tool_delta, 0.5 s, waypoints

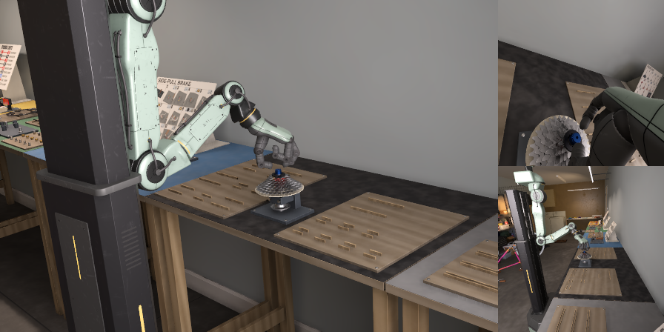R 42 557 1768, 0 100 0, 100 0 4, 15, tips 22 31 130, 25 77 131, 8 53 79, -13 50 70. Base. Camera 691, -2 29 96, 100 8 0

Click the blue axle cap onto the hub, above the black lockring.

R486484458501500453503t500499499i497505500m500499510r500498510 B500500500
